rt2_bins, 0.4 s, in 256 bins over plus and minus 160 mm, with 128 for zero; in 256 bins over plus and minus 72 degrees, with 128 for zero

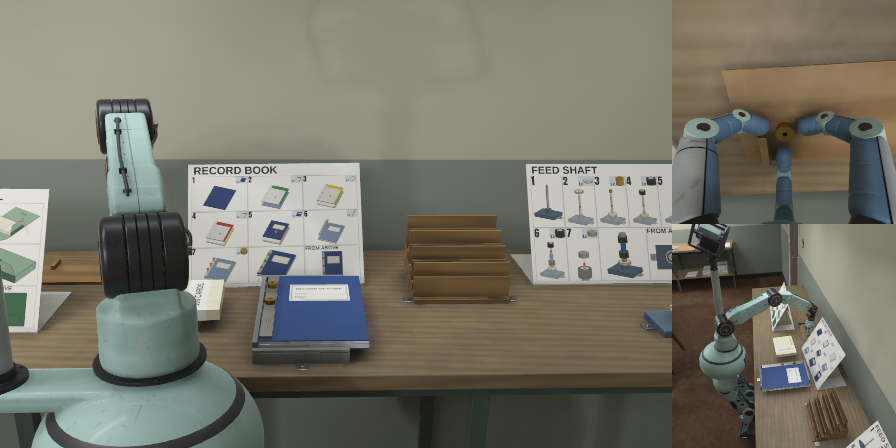R 624 195 14, 0 1 -100, 55 83 1, 36, tips 0 -27 132, 22 13 133, -22 13 133. Base. Camera -915 -233 683, 94 -5 -34, -5 -100 1

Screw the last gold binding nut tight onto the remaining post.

0 128 128 123 128 128 128 218 128 131 128 124 126 128 131 126 128 128 128 128
